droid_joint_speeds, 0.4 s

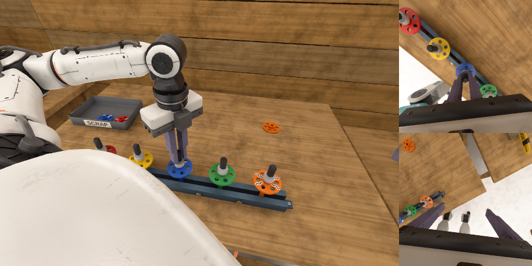R joints 117 15 -98 71 -65 98 -124, 503 -70 293, 0 0 -100, 0 -100 0, 128. L joints 45 87 -35 135 95 -98 -44, 296 345 143, 0 0 -100, 100 -2 0, 17. Torso joints 340. Base. Head 49 42. Camera 125 63 516, 49 56 -67, 75 -66 0

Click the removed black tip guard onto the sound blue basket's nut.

[0.00, -0.02, 0.00, -0.04, 0.00, 0.01, -0.01, 0.00, -0.09, 0.03, -0.07, 0.00, -0.09, 0.13, -0.03, 1.00, -0.002, 0.000, 0.000, 0.000, 0.00, 0.00]
